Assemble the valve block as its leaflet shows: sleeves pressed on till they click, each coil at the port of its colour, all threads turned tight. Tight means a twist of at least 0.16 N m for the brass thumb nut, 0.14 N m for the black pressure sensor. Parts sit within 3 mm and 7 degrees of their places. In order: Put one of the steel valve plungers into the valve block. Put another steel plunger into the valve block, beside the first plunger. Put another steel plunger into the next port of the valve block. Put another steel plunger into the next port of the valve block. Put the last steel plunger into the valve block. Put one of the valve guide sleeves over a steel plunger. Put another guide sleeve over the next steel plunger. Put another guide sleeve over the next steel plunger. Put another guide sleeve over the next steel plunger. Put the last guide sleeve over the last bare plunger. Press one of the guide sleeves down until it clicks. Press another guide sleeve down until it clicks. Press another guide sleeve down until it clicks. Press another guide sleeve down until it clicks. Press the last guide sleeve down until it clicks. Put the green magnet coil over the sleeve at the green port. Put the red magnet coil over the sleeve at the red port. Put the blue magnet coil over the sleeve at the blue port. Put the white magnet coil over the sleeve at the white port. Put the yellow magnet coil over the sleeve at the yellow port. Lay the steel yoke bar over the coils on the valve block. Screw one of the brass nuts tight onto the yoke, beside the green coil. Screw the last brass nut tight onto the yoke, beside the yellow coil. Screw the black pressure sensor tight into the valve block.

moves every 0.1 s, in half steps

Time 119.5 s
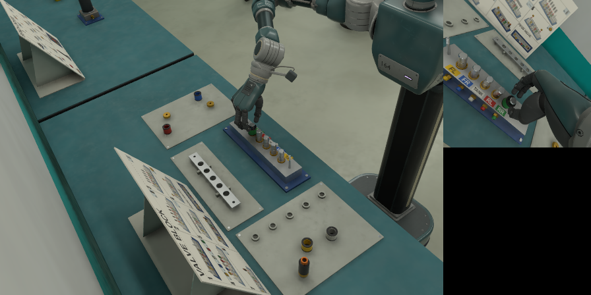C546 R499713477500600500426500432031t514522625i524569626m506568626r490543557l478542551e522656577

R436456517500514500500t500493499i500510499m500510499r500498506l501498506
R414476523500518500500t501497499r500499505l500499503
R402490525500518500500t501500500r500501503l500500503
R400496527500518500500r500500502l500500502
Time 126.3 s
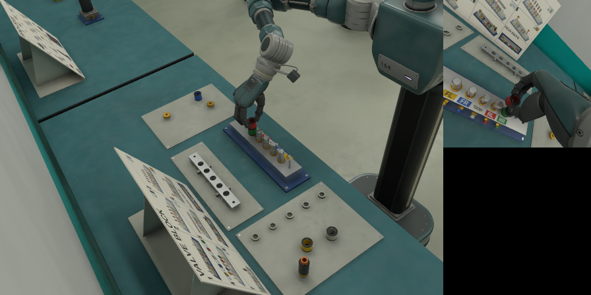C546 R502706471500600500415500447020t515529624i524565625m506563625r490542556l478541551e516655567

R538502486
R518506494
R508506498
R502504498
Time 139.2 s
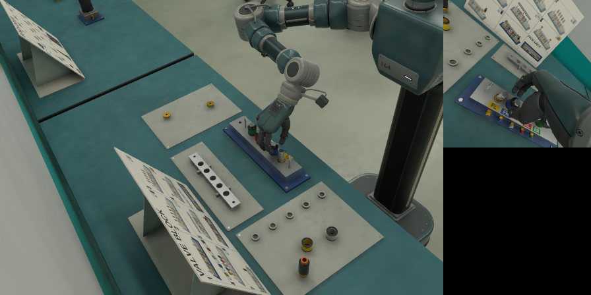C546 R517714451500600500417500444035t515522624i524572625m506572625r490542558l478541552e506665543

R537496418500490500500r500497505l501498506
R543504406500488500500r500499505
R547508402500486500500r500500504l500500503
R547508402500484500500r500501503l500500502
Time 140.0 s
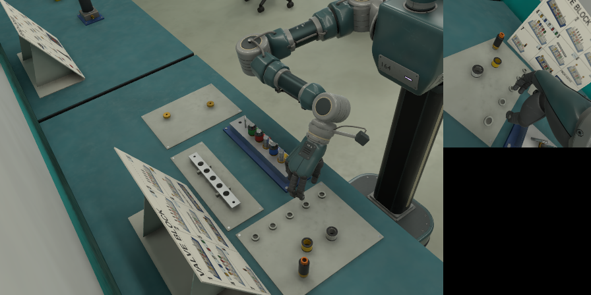C546 R535717411500600501430501429048t515515624i524579625m506578625r490541566l479539559e507669501

R547510402500486502500
R545510404498486502500
R541512414498486500500
R535514428498488500500
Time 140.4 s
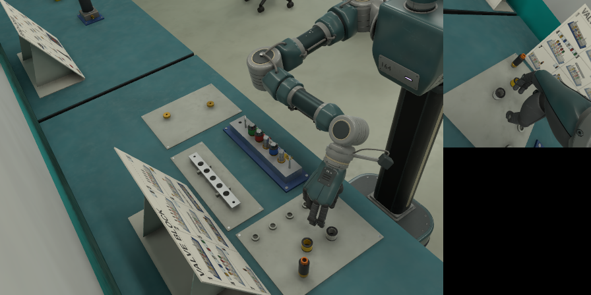C546 R543720392500600501438501422048t515515624i524579625m506578625r490541566l479539559e514670484

R524518450498492500500
R514520470498496500500
R506516488
R502510498
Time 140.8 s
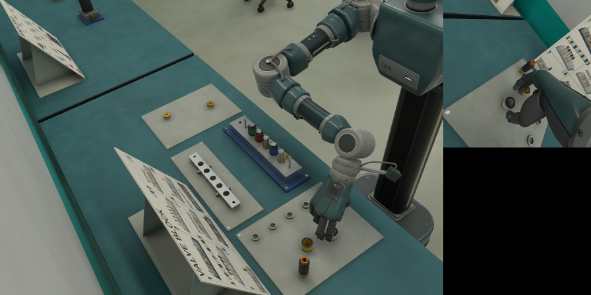C546 R546723386500600500440500420048t515515624i524579625m506578625r490541566l479539559e518671478

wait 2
R502500500
hold
R502502500t500503500i499497500m500497500
R504512500t500505500i499495500m500495500
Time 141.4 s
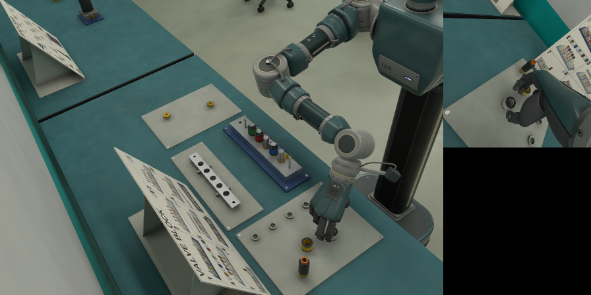C546 R546724386500600500440500420045t515517624i524577626m506577625r490541566l479539559e518672478

R504522500t500505500i500495500m500495500
R504526502t500504500i500495500m500495500
R502520502t500504500i500495500m500495500
R500512500t500504500i500495500m500495500
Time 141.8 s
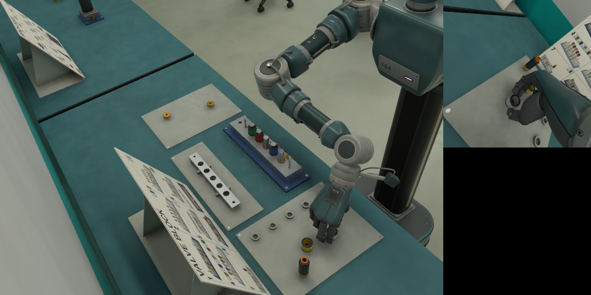C546 R546729386500600500440500420033t515522624i524570626m506570625r490541566l479539559e519674478

R500506500t500504500i500495500m500495500
Rt500504500i500495500m500495500
Rt500505500i500494500m500495500
R504500500t500505500i500494500m500494500
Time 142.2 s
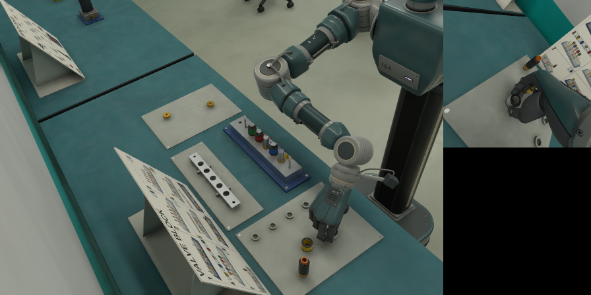C546 R546729386500600500440500420023t515526625i524564626m506564626r490541566l479539559e519674478

Rt499500500i500499500m500494500
Rt500503499i500498499m500499499
Rt500509498i499496499m500498498r500500499l500500499
Rt501511497i499496499r500500497l501500497
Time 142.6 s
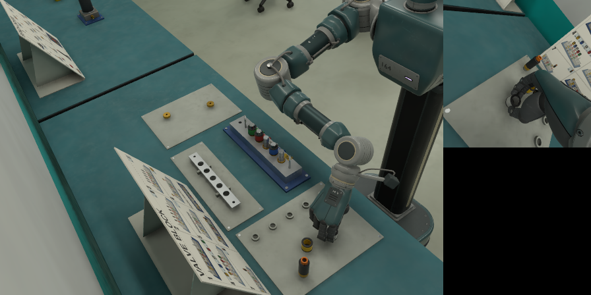C546 R546729386500600500440500420021t515527624i524563626m506563625r490541565l478539559e519674478

R502498500t501510498m500497499
R502490500i499495499m500496499r500500497l501500497
R502482500r500500497
R502470500i499494498m499495498l500500498e498492500
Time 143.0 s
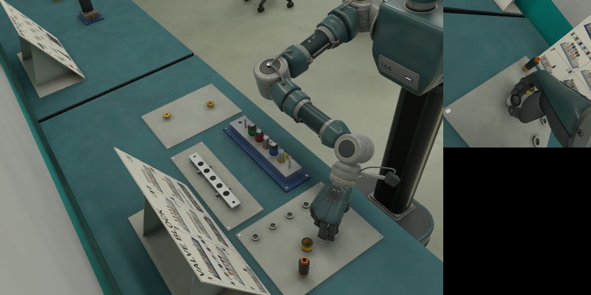C546 R546727386500600500440500420021t515528624i523563626m507563626r490540561l479540555e518673478

R500466500t501509498r500500497l500500498
R500470500t501510498l500501498
R502478500r500501497l500501498
R502488500l500501498
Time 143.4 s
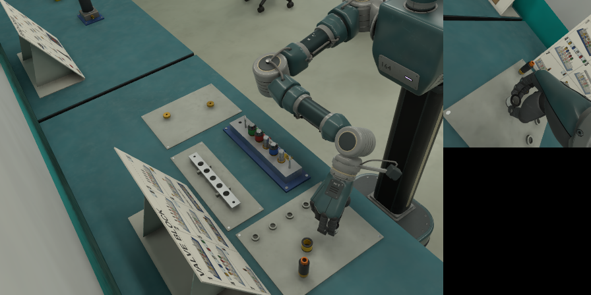C546 R546721386500600500440500420020t515527625i523563625m506562625r490541558l479541553e518671478

R502494500t501511497
Rr499501498l500501499
Ri500494498l500501499
Rr500501499
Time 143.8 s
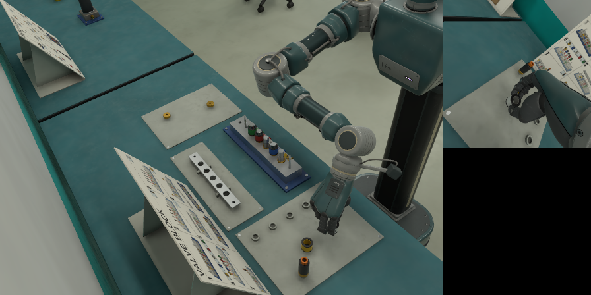C546 R546721386500600500440500420020t515528624i524563625m506562625r490542556l478542551e518671478

hold
R502496502t501512497i499493498m500495498r500501500
R502480504
R498462508500504500500
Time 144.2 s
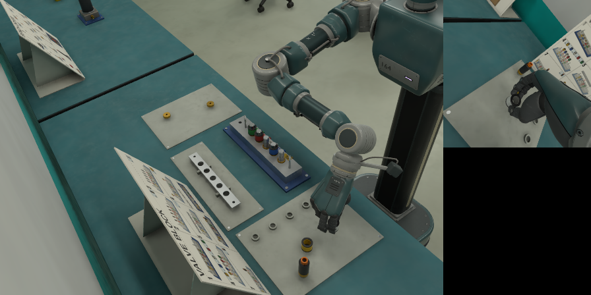C546 R546719386500600500440500420020t515528624i525563625m506562625r490543556l478542551e518670478

R490442524500506500500
R482434544500510500500
R469442566500510500500
R461458582502512500500e463486570
